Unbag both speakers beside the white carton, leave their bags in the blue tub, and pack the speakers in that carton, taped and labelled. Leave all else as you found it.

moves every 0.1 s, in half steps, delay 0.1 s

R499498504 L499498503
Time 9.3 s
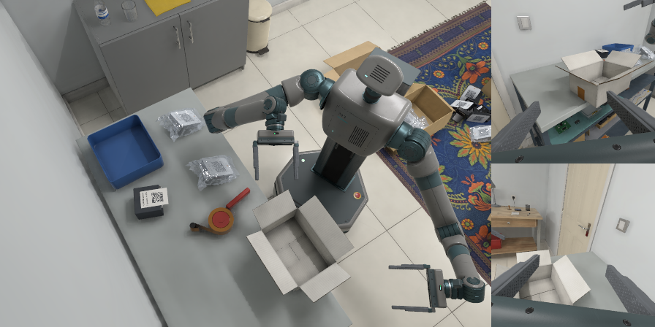C563 R536814393503529404400496496128e480854482 L642864310405529508505490599128e727893371

R499494504 L499494503
R499484504e500490500 L499484503e497486499
R499470503e500474500 L501468504e497470499
R501452502e500458500 L501450504e499454498
R501438504e499444498 L501436504e501442496
R499430504e501438496 L499430504e500438494
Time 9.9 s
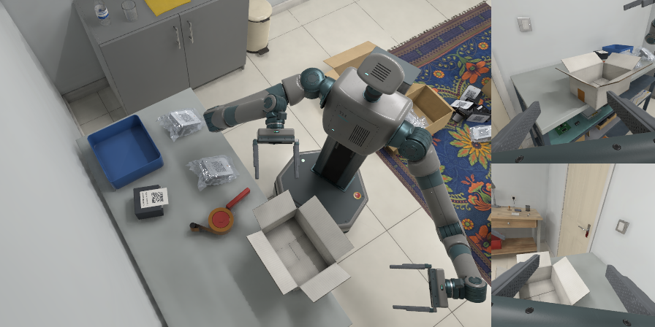C563 R536810393503529404400496496128e480851482 L642861310404529508505490599128e727890371

R499434504e501440497 L499432503e498438494
R499438503e500444500 L499438503e497440497
R499438503e500444500 L499438503e497440497
R499440504e500444500 L499438504e499440498
R499440504e500446500 L499438504e499442498
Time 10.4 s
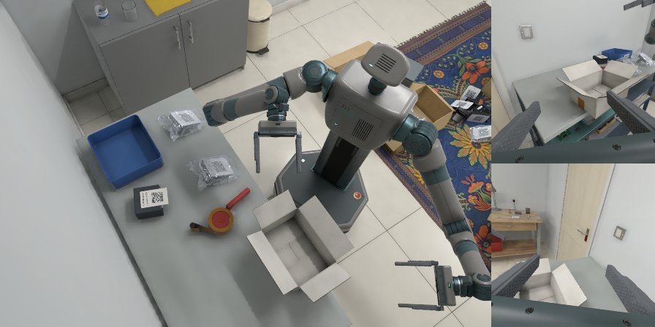C563 R536797393503529404400496496128e480838481 L642848310405529508505490599128e727878370

R501442504e501448502 L501442504e499444498
R499442504e500448500 L501442502e497444499
R499444504e501448502 L501442502e497444499
R499444504e501448502 L499442503e497444499
R499446504e501450502 L499444504e497444499
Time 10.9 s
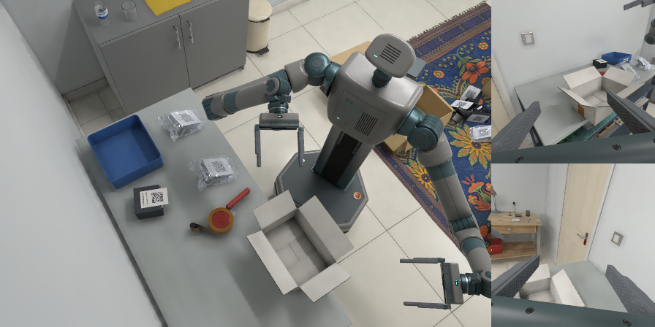C563 R536786393503529404400496496128e480827481 L642837310405529508505490599128e727866370

R499452504e502456506 L499452504e496448501
R499466503e502470506 L499464504e497462503
hold
hold
L499496503
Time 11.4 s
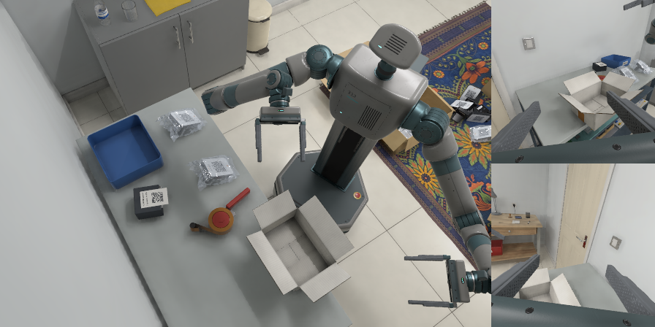C563 R535778393503529404400496496128e480818482 L642828310405529508505490599128e727858371

R501496504
hold
hold
hold
B500498500
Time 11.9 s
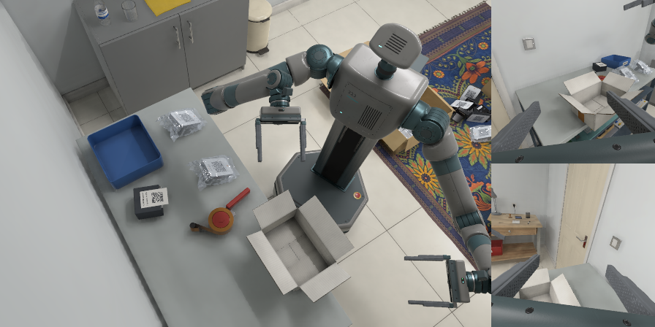C563 R536778393503529404400496496128e480818482 L642828310405529508505490599128e727857371

B498493500
B495485500
B493476499
B491467499
B488459499
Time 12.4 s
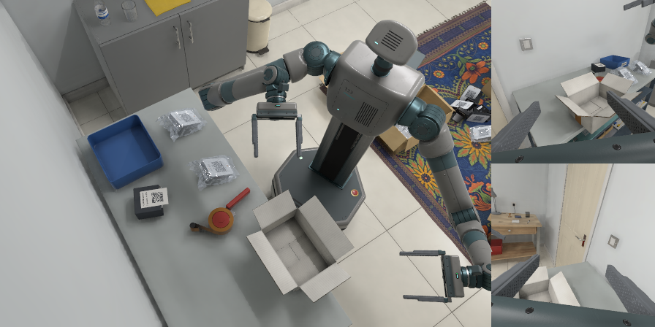C563 R531778399502529404400496496128e476818487 L637828316404528508506490599128e724857376

B486452499
B484446498
B483441498
B482437498
B481433498
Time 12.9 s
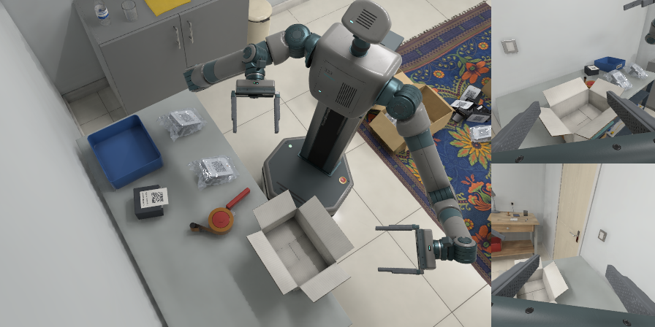C563 R513778423502529404400496497128e460818510 L619828339405529509506490599128e707857397

B480431498
B480430498
B480431498
R501498502 B481432498
B481435498
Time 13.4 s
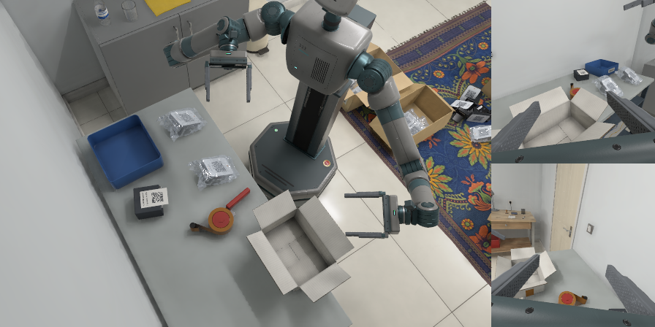C563 R490778454501529404400497498128e438818540 L595828369405529509507490599128e684857426

B482438498
B484443498
B486448499
B487455499
B489463499
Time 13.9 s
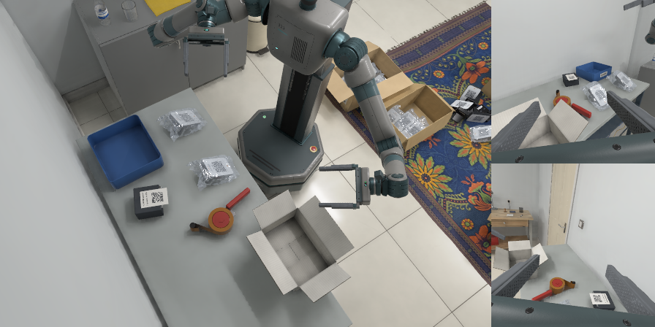C563 R470778480501529404400497498128e418818568 L574828395405529510507490599128e663857452

B491471499
B494479499
B496488499
hold
hold
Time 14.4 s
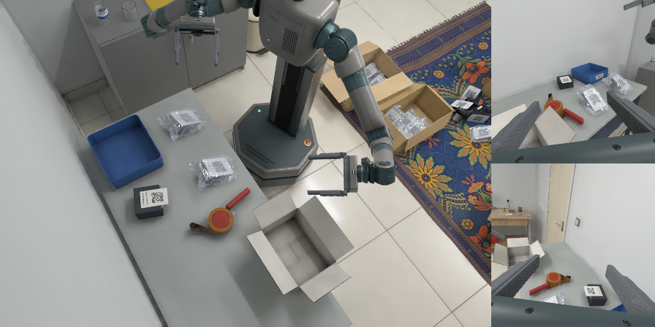C563 R462778491500529404400497499128e409818580 L566828405405529510508490599128e654857464

hold
hold
hold
hold
hold
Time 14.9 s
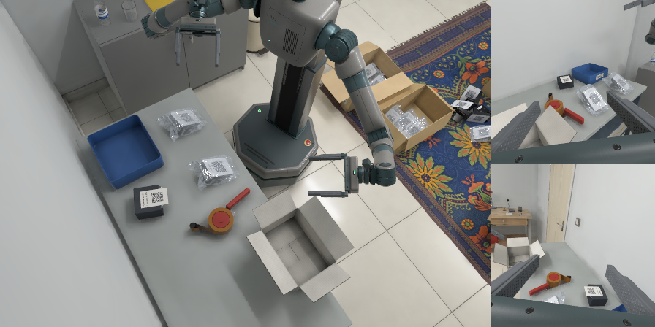C563 R463778490500529404400496499128e410818580 L567828405405529510508490599128e654857464

hold
hold
hold
L499498503
L496500499496498499500
L494504494492496496500
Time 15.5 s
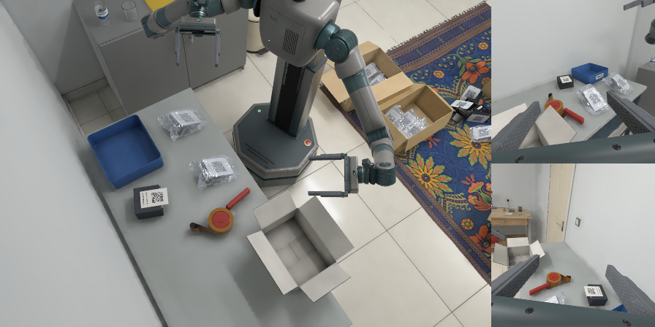C563 R463778490500529404400496499128e410818580 L567828405405529510508490599128e654857464

L491508486488494496500
L489510481483494494500
L485512476478492493500
L483516470473490491500e501494496
L481518464468490488500e503494497
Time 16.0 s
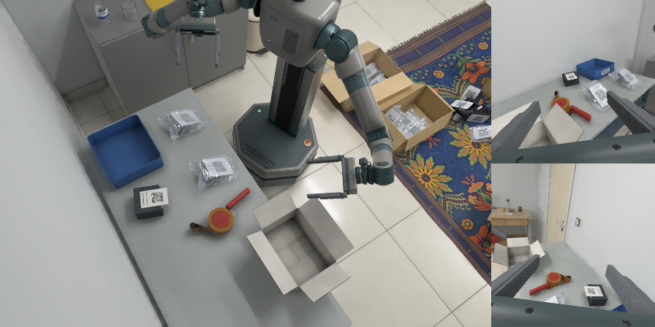C563 R463778490500529404400496499128e410818580 L565830401405532505504498600128e654857463

L482520457461488486500e503494497
L483520453456488484500e501494496
L482518449451488482500e501496496
L482516445446488481500e501494496
L481512441439488479500e501496496
